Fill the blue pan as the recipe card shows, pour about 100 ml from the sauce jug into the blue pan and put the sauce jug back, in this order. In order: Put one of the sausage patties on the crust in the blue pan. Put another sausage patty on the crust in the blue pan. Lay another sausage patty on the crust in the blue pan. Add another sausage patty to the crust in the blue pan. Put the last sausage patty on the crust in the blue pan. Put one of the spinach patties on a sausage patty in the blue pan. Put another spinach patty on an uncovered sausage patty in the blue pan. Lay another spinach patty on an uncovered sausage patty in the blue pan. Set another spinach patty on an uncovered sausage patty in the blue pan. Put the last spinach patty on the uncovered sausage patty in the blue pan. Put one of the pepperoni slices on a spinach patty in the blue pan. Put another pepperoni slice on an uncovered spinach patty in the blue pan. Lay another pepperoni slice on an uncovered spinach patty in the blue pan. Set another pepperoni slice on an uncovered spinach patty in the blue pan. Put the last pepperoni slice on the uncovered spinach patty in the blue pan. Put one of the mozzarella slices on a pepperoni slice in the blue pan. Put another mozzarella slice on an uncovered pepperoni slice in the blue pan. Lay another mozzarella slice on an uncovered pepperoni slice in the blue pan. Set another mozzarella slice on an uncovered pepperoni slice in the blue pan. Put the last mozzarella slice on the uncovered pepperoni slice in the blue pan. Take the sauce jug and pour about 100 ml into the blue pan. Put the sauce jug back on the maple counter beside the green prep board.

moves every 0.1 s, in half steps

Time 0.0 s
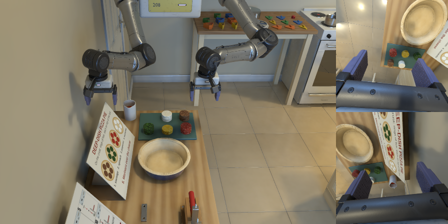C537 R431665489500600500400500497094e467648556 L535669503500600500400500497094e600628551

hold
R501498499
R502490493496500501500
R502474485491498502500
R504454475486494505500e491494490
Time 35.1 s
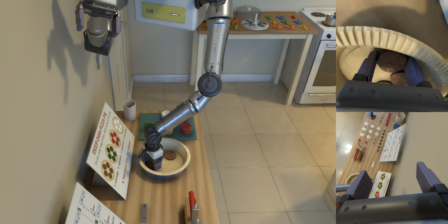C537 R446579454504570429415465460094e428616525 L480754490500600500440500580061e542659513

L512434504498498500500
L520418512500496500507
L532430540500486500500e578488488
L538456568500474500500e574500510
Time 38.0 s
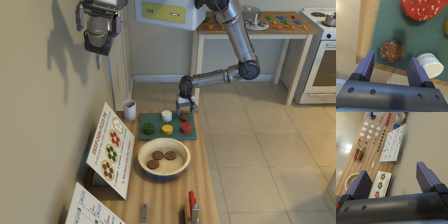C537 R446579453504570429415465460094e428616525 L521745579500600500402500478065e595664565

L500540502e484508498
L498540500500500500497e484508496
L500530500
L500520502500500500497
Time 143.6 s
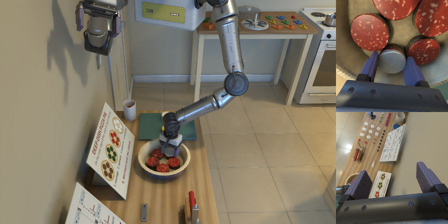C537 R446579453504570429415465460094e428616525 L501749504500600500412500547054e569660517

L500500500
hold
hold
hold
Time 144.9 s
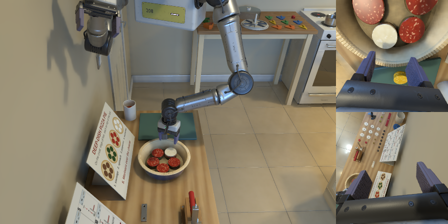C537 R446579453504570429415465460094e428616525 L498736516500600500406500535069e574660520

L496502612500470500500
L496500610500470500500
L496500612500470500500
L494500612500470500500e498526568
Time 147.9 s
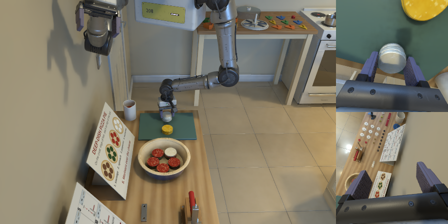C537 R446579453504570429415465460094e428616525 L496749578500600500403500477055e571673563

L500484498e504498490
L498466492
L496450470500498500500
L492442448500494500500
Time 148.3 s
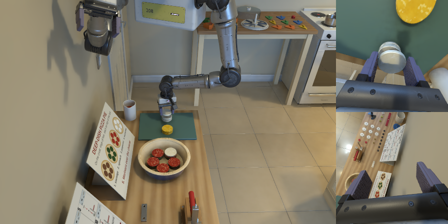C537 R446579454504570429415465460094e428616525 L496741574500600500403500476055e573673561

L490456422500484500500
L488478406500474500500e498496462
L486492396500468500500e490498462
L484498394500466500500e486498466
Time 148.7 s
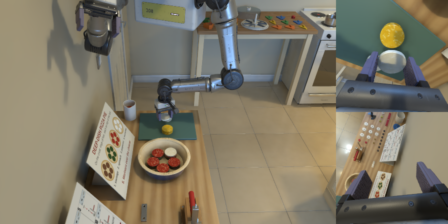C537 R446579453504570429415465460094e428616525 L493736554500600500409500458055e573672553

L484500396500466500500e482500468
L486500396500464500500e478500468
L486500394498464500500e476500468
L486500396498466500500e472498468
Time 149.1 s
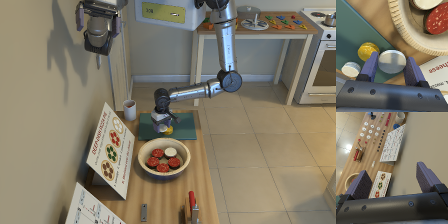C537 R446579454504570429415465460094e428616525 L489736531500600500423500436055e569672547

L484500396500466500500e468498466
L486500398500468500500
L488502408500470500500
L490504422500476500500
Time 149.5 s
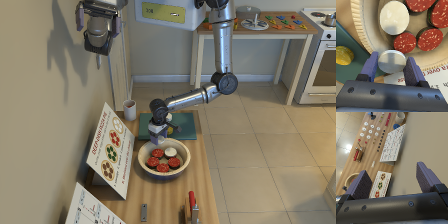C537 R446579453504570429415465460094e428616525 L487737511500600501440500420055e562671540

L492508444500484500500
L494510466498490500500
L498508486
L500502496
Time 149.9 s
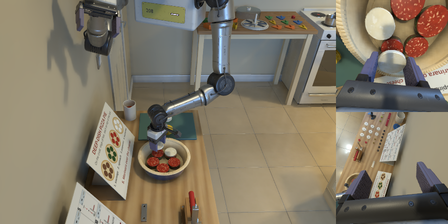C537 R446579454504570429415465460094e428616525 L486738504500600500445500416055e557671537

hold
hold
L502518500
L502536500
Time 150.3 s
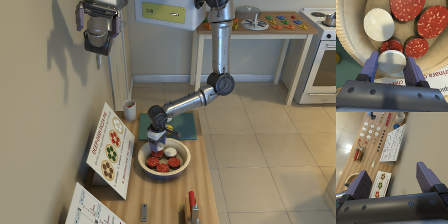C537 R446579453504570429415465460094e428616525 L486741504500600500445500416055e557671537

L500542500
L500540500e486500496
L502530498
L502520498500500500506
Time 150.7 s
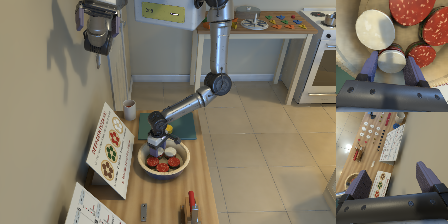C537 R446579453504570429415465460094e428616525 L486748504500600500445500416055e554671537

hold
hold
hold
hold
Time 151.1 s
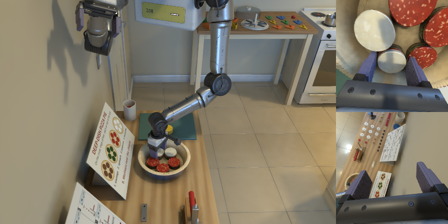C537 R446579453504570429415465460094e428616525 L486749504500600500445500416061e554671537

hold
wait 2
L500484500
L502464500
L510444510500506500500
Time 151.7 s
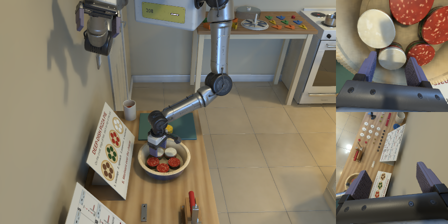C537 R446579454504570429415465460094e428616525 L486745504500600500445500416061e555671537

L518436528500514500508
L518456562500522500500e548498516
L514486594500530500500e542502528
L512500612502534500500e536504536
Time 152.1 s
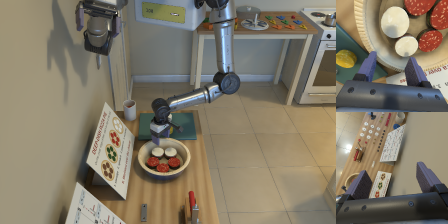C537 R446579453504570429415465460094e428616525 L489736516500600499433499426062e565671541

L512500614502534500500e530504538
L512500610500534500500e526502536
L510502612500534500500e522502536
L512502612500534500500e518502536
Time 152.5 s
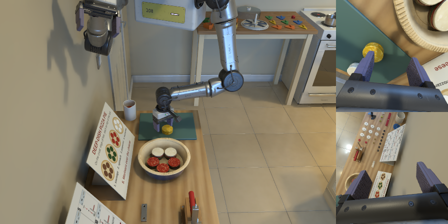C537 R446579453504570429415465460094e428616525 L492736540500600500416500445069e571671549

L512500610500534498500e516502534
L512500610500534498500e512504534
L510502610502532500500e508504536
L510510600502526500500e504502536
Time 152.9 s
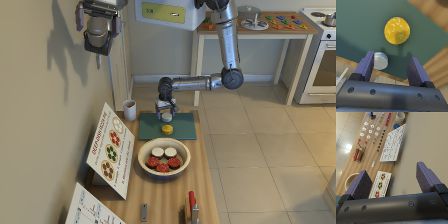C537 R446579454504570429415465460094e428616525 L495736564500600500405500468069e574672556

L510516586500520500500e500502534
L506520560500512500500
L504518538500506500500
L500510516
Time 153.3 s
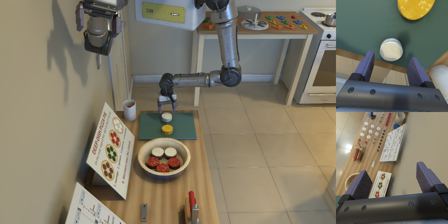C537 R446579454504570429415465460094e428616525 L496740577500600500403500477069e573673562

hold
hold
hold
hold
L502516498500500500497
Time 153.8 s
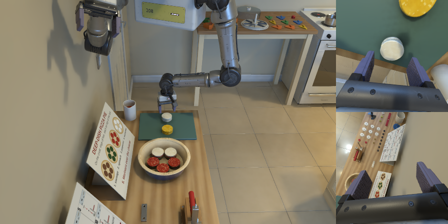C537 R446579453504570429415465460094e428616525 L496741578500600500403500478069e573673563

L502532498500500500496
L500540500
L498540500
L498532500
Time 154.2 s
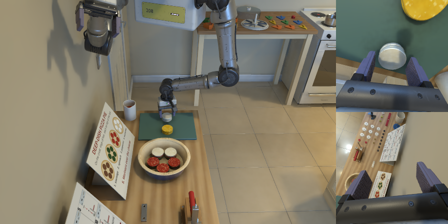C537 R446579454504570429415465460094e428616525 L496749578500600500403500478065e571673563

L500520500500500500497
hold
L500502500500500500497
hold
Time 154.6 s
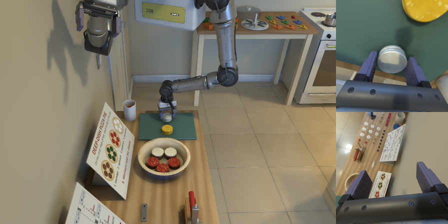C537 R446579453504570429415465460094e428616525 L496751578500600500403500478059e570673564

L500500500500500500497
hold
hold
L500500500500500500497
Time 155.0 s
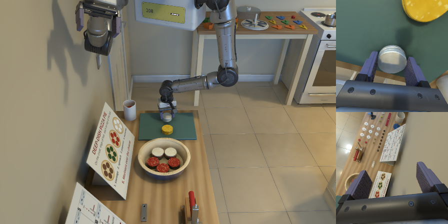C537 R446579453504570429415465460094e428616525 L496751578500600500403500478056e570673564

hold
L500500500500500500496
L500500500500500500509
L500500500500500500497
L500500500500500500496
L500500500500500500509
hold
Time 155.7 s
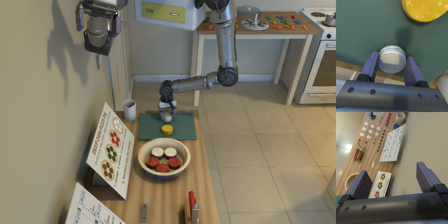C537 R446579453504570429415465460094e428616525 L496751578500600500403500478053e570673564

hold
hold
hold
hold
L500482496e506498488
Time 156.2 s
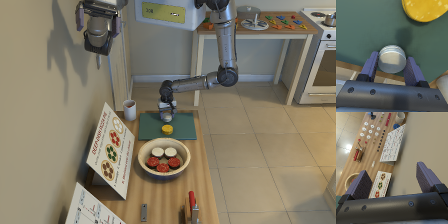C537 R446579454504570429415465460094e428616525 L496751578500600500403500478054e570673564

L498462490
L496442468500504500500
L490432446502508500500
L486448420500518500500
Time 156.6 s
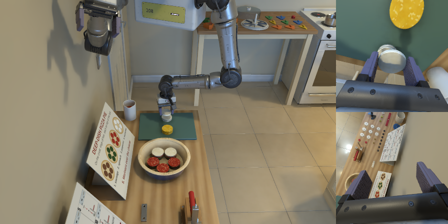C537 R446579454504570429415465460094e428616525 L495738570500600500402500482054e573672558

L484474408500530500500e490492422
L482490404500536500500e484488414
L484498404500538500500e482486420
L484500408500538500500e482484426
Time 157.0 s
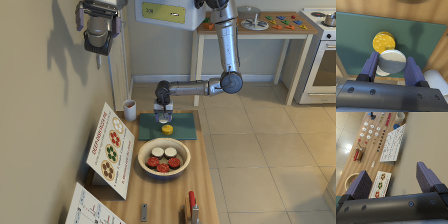C537 R446579453504570429415465460094e428616525 L491736549500600500400500509054e570670542

L484500410500536500500e480482430
L484500408500536500500
L484500410500538500500
L484500410500538500500
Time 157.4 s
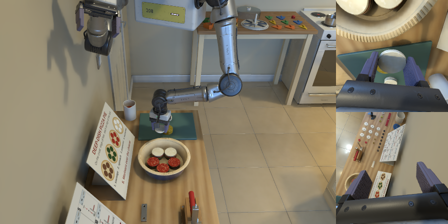C537 R446579453504570429415465460094e428616525 L488736530500600500407500536054e566666528

L484500410500536500500
L484500410500536500500
L482500410500538500500e472470444
L482500408500538500500e470468444
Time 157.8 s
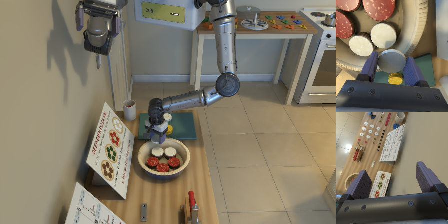C537 R446579454504570429415465460094e428616525 L484737511500600500420500560054e560660516

L484498408500536500500
L486500414500534500500
L486504424500530502500
L490508444500522502500
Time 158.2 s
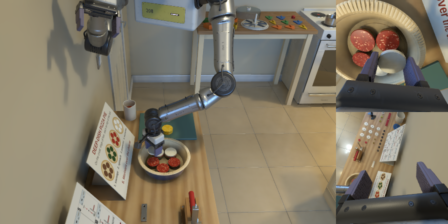C537 R446579453504570429415465460094e428616525 L481737493500600501436499577054e554655507

L494512464498514500500
L498508482
L498502494500502500500
hold
